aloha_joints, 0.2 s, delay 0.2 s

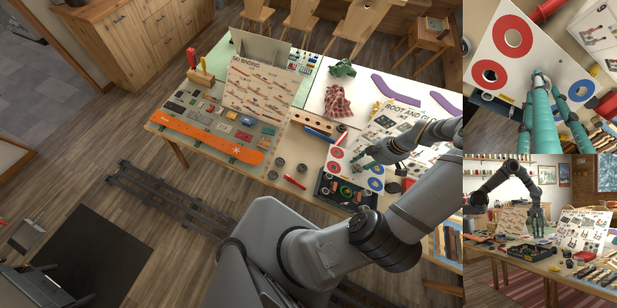R joints 37 -33 44 101 -10 41 -106, 572 -125 112, 0 1 -100, 100 1 0, 46. Torso joints 816. Base. Camera -10 204 829, 35 25 -90, 58 -81 0
[0.649, -0.568, 0.759, 1.766, -0.175, 0.712, -1.851, 0.36, 0.816, 0.000, 0.000, 0.000]

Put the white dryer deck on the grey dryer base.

[0.666, -0.551, 0.760, 1.755, -0.187, 0.724, -1.881, 0.23, 0.816, 0.000, 0.000, 0.000]
